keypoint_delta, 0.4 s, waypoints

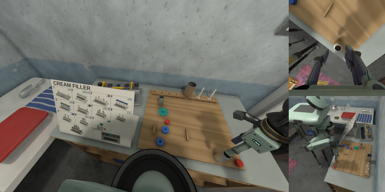R 338 402 111, 0 100 1, 88 0 48, 48. Base. Head 11 47. Camera 1343, 0 73 68, 100 0 0

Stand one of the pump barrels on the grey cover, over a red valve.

R508523493500501499500501499 B500500500
